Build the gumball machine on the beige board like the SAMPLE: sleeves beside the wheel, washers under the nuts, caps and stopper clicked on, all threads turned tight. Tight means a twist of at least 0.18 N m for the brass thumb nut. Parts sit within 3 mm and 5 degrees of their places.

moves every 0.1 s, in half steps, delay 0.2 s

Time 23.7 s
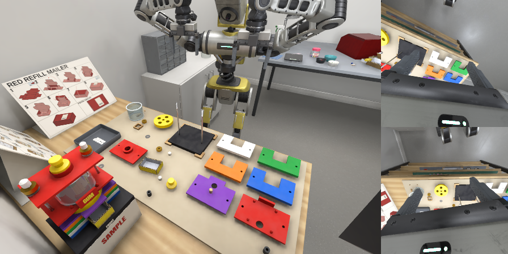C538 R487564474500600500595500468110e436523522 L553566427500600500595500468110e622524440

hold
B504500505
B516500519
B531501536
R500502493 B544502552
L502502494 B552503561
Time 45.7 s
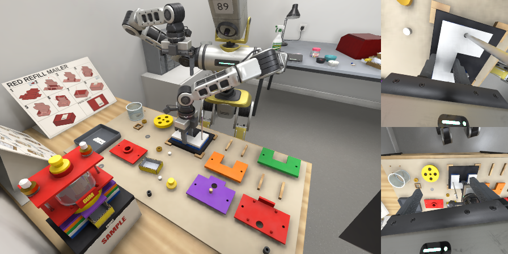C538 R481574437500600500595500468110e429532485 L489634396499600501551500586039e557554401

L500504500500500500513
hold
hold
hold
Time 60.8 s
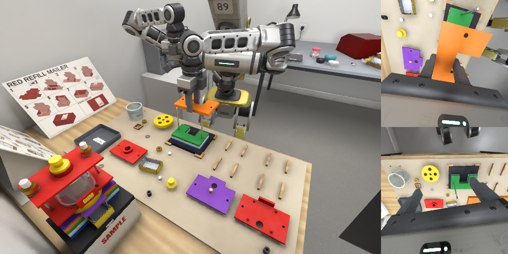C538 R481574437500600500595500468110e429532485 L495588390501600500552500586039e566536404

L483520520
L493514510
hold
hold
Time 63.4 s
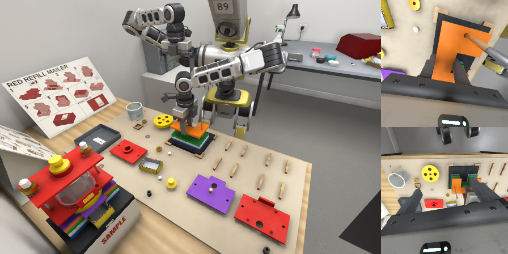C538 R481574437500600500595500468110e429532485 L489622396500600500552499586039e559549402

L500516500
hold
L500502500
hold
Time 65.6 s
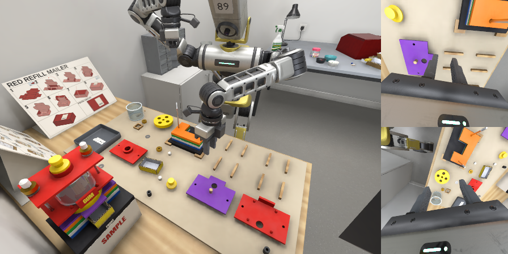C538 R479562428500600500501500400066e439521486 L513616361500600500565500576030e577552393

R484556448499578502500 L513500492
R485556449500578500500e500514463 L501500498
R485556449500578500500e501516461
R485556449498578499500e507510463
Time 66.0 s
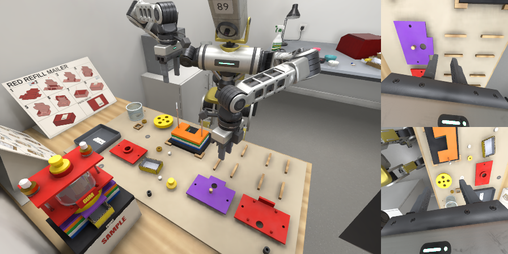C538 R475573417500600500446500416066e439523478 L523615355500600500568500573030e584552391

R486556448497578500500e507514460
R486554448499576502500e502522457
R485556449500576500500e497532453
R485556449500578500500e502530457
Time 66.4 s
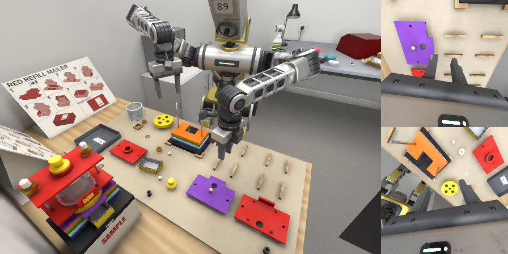C538 R472585406500600500409500459066e440526470 L522615355500600500568500573030e584552391

R485556449499578502500e503534455
R486556448499578502500e508532456
R486556448498578499500e509534457
R485556449498578499500e509538457
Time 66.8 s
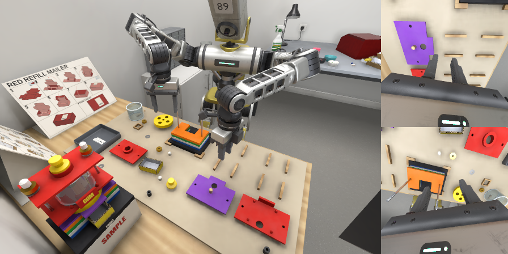C538 R469597395500600501401500515066e440533460 L522615355500600500568500573030e584552391

R485556449499578502500
R486554448499578502500e515540456
R486554448500578500500e516546457
R485556449500578500500
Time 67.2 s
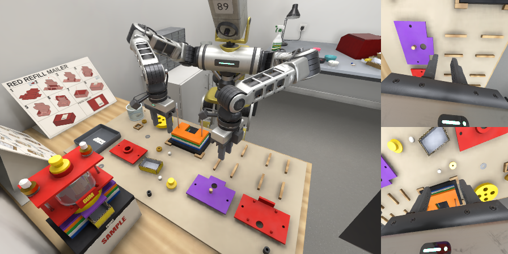C538 R466609384500600500425500567066e443541450 L522615355500600500568500573030e584552391

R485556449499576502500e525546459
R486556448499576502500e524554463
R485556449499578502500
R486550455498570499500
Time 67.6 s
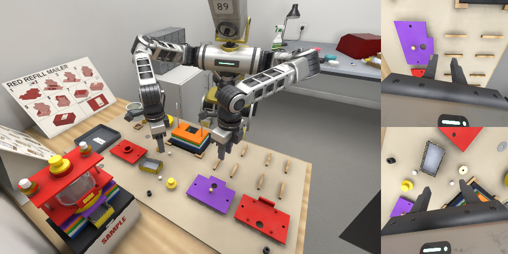C538 R463621373500600501474499596066e448550441 L522615355500600500568500573030e584552391

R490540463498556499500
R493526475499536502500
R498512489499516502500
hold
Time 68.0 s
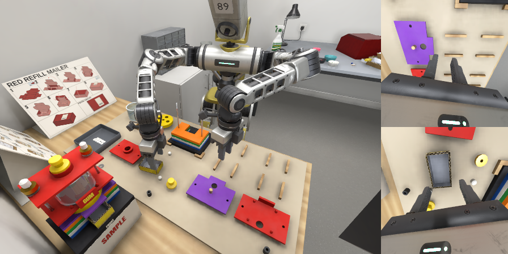C538 R460632363501600500524499597066e455562433 L522615355500600500568500573030e584552391

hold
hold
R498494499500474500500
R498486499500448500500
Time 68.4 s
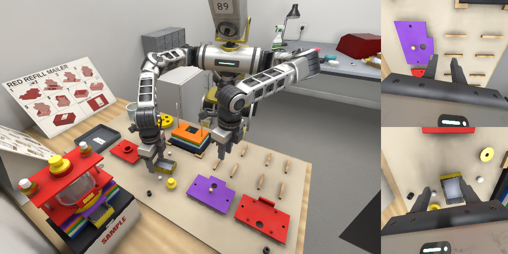C538 R460633362500600500531500595066e456563432 L522615355500600500568500573030e584552391

R500482500500432500500
R500482500500424500500
R500482500500420500500
R499482502500418500500
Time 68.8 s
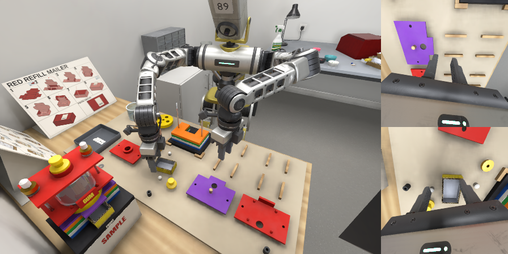C538 R460631361500600500500500600066e456563432 L522615355500600500568500573030e584552391

R499482502500418500500
R499484502500420500500
R497492500500420500500
R495500504500420500500
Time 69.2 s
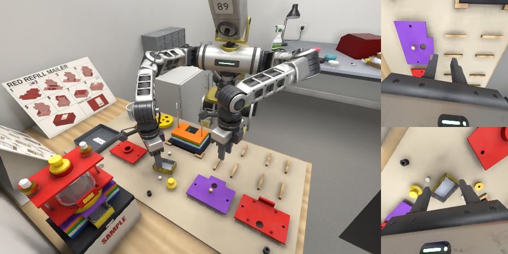C538 R460627362500600500443500582066e455562433 L522615355500600500568500573030e584552391

R491506506500420500500
R490508507500420500500
R490510507500418500500
R488510506500418500500
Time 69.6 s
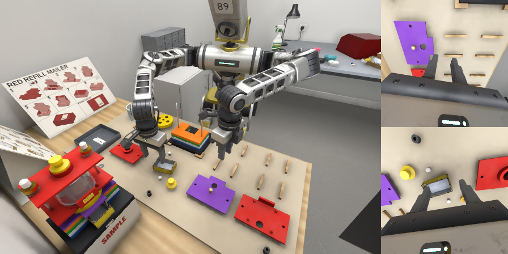C538 R459626362500600500407500537066e453563434 L522615355500600500568500573030e584552391

R488510506500420500500e491502506
R490512507500420500500
R490512507500420500500
R487514508500420500500
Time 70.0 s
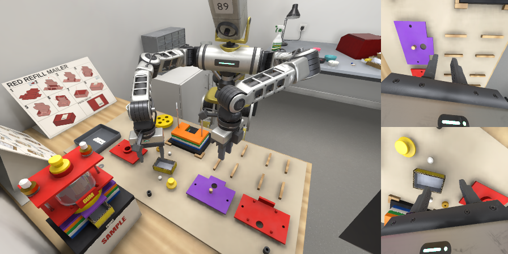C538 R456628364500600500401500485066e451564435 L522615355500600500568500573030e584552391

R487514508500418500500
R488514506500420500500
R489510504500430500500
R492508504500444500500
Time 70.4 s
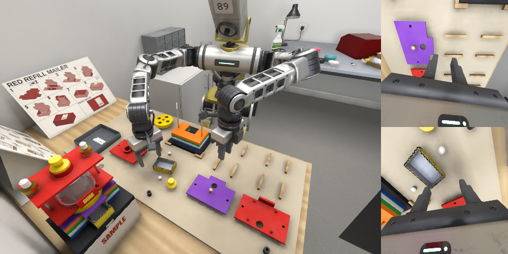C538 R454631365500600500432500427066e448566436 L522615355500600500568500573030e584552391

R495506504500466500500
R499502502
hold
hold
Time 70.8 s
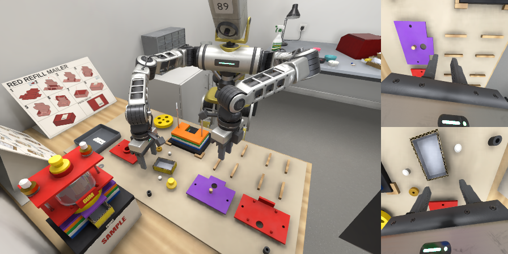C538 R452633366500600500467500406066e446567437 L522615355500600500568500573030e584552391

R500490500500526500500
R500482500500554500500
R500474500500570500500
R500474500500578500500
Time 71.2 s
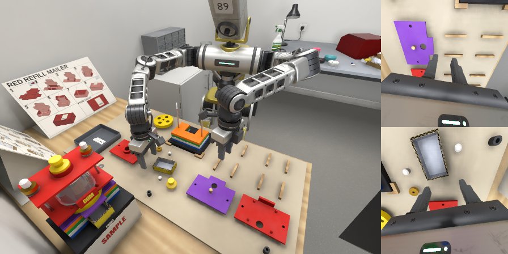C538 R452633366500600500461500408066e446567437 L522615355500600500568500573030e584552391

R504476498500580500500e506478502
R508484499500580500500e508482496
R515492496500580500500e511486496
R520500497500582500500
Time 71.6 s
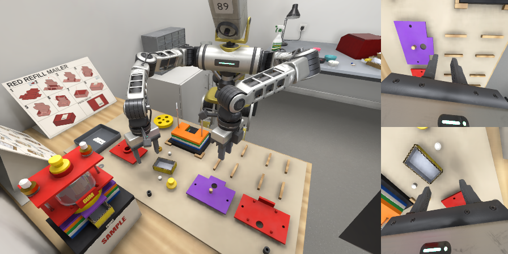C538 R452627366500600500418500442066e447563438 L522615355500600500568500573030e584552391

R522502497500582500500
R524504495500582500500
R525508493500580500500
R525510493500580500500
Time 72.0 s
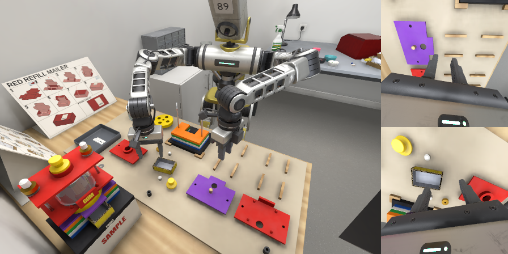C538 R456626366500600500400500498066e449561437 L522615355500600500568500573030e584552391

R526510495500582500500
R526510495500582500500
R526510495500582500500
R526510495500582500500
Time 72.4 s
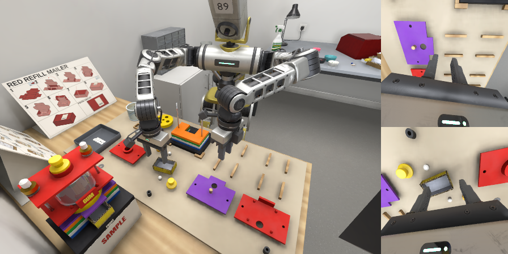C538 R461628364500600500417500555066e452561435 L522615355500600500568500573030e584552391

R526510495500580500500
R526510495500580500500
R526510495500582500500
R526510495500580500500
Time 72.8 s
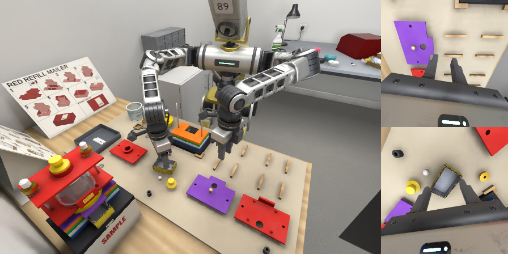C538 R467631363500600500462500593066e455561433 L522615355500600500568500573030e584552391

R524510495500570500500
R518508496500558500500
R510504497500534500500
hold
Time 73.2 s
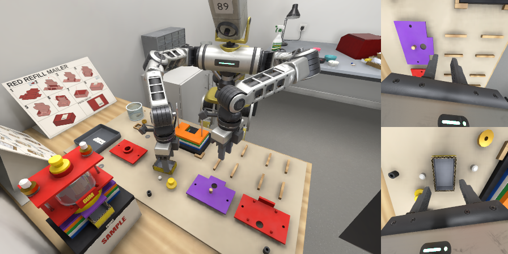C538 R472633362500600500518500598066e459561431 L522615355500600500568500573030e584552391

R500500500
hold
R500502500
R497514500
R496528499
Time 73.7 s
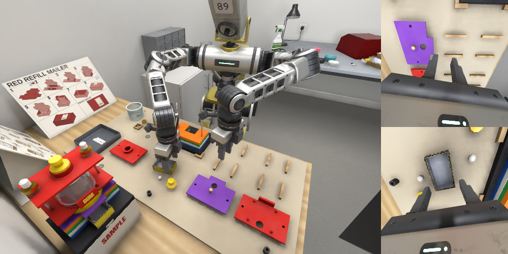C538 R474633362500600500533500595066e460561430 L522615355500600500568500573030e584552391

R497532500
R500528500
R500516500
hold
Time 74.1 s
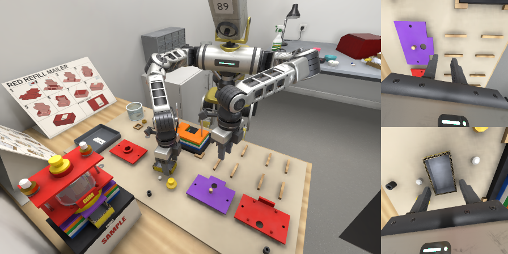C538 R473638362500600500532500595066e460564430 L522615355500600500568500573030e584552391

hold
R500500500500502500481
hold
hold
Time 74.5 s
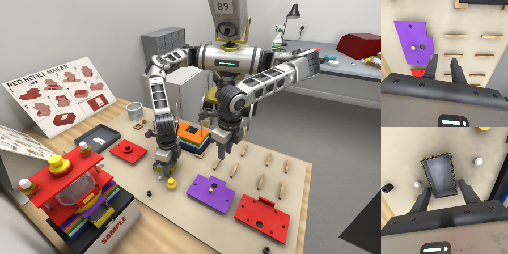C538 R473640362500600500532500595066e460565430 L522615355500600500568500573030e584552391

hold
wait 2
R502476501
R500448500
R500412500
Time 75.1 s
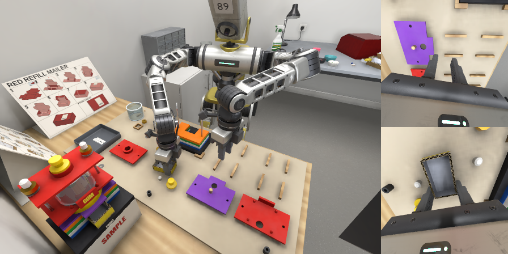C538 R473640362500600500533500594049e461565430 L522615355500600500568500573030e584552391

R500388500
R500372500
R502370501500498500500
R509370512500490500500
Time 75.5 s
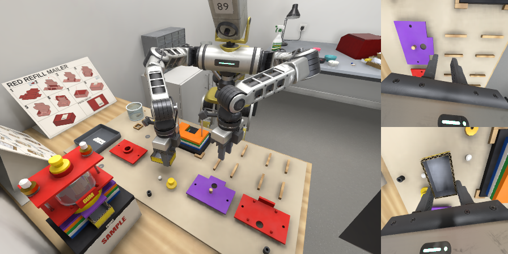C538 R473623362500600500533500594049e460557432 L522615355500600500568500573030e584552391

R521376525500480500500
R545400550500460500500
R564430575500442500500e477434548
R578456590503430500500e474444553
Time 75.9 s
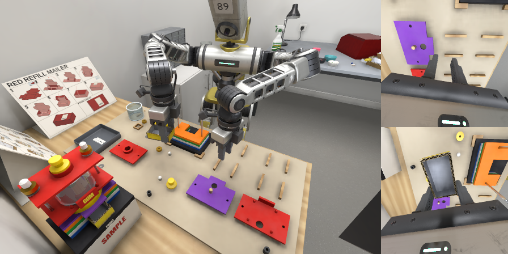C538 R475595364500600500526500597049e462544435 L522615355500600500568500573030e584552391

R583474596503424500500
R585484597501420498500
R585492597501420498500
R583504596500422500500
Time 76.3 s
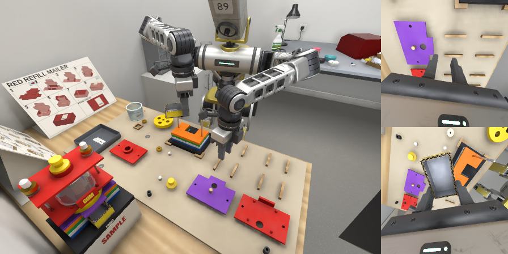C538 R491584382500600500478500598049e457532445 L522615355500600500568500573030e584552391

R581518592500422500500
R576534586501424498500
R569546578503430500500
R553544559503446500500
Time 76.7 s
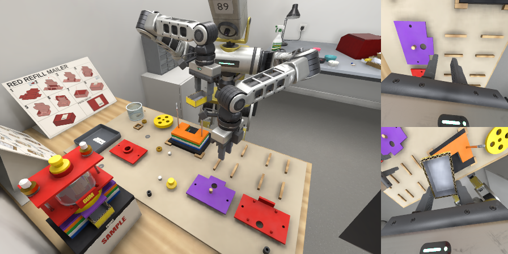C538 R508584402499600499428500569049e454529450 L522615355500600500568500573030e584552391

R536532539501464498500
R517518520501482498500
R507506508501494498500
hold
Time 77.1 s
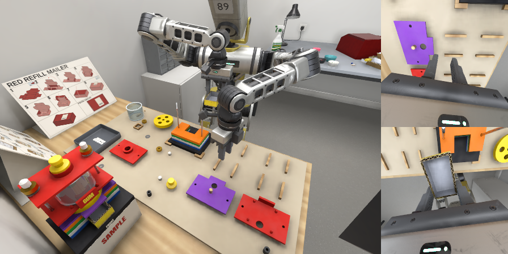C538 R520592415499600500406499535049e456531447 L522615355500600500568500573030e584552391

hold
B500500499
B500500489
B500500472
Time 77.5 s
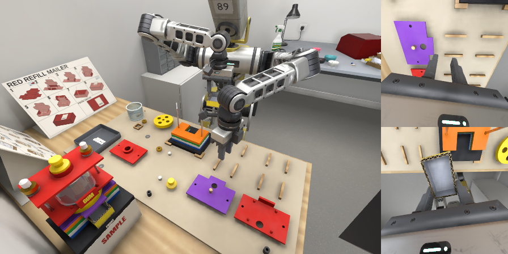C538 R521593416500600500405500532049e456531447 L522615355500600500568500573030e584552391

R497500500 L497500500 B500500455
B500500445
B500500444
L499500502 B500500452
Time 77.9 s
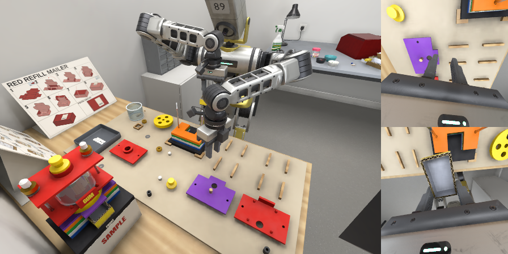C538 R513593419500600500409500541049e453531454 L509615358500600500575500566030e577552389

R500500500 L500500500 B500500468
B500500486
R503500500 L504500498
hold
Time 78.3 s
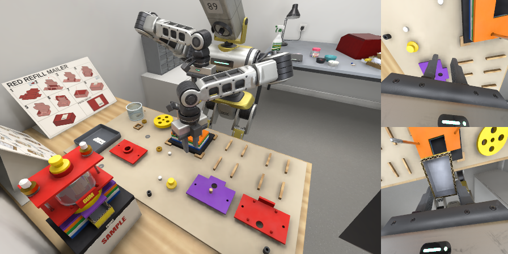C538 R504593424500600500415500552049e448531467 L493615364500600500582500557030e561552386

hold
L500500500
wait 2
R498504499 L502500497
R496524492 L512500484500498500500
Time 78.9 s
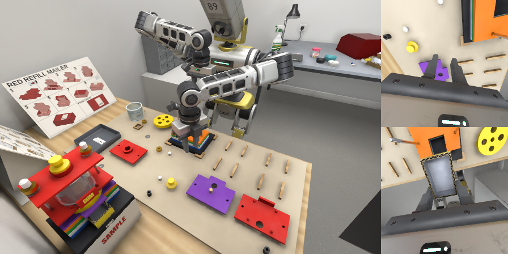C538 R505593424500600500415500552049e448531468 L494615363500600500582500557030e562552386

R492548484 L525500466500494500500
R487580473 L544500440500488500500
R482600467 L558500421500486500500
R483594470500498500500 L566502410500484500500
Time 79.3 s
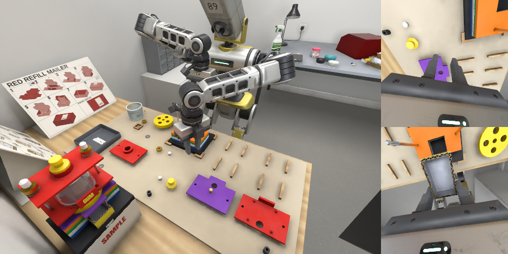C538 R504598422500600500415500552049e448534466 L496615360500600500581500558030e563552385

R488574476 L569502407500484500500
R493556485 L568498408500484500500
R496542492 L563498417498486499500
R497524498 L545500439498490499500
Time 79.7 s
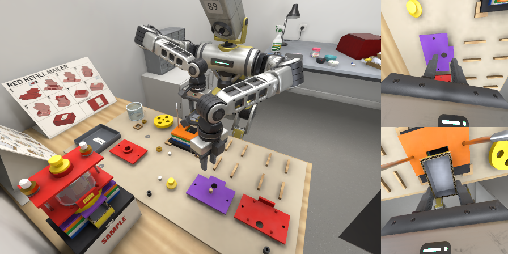C538 R501617416500600501414500551049e447543460 L509615342500600500574500567030e569556382

R498508499 L528500461498494499500
L513500482
L505500494
hold
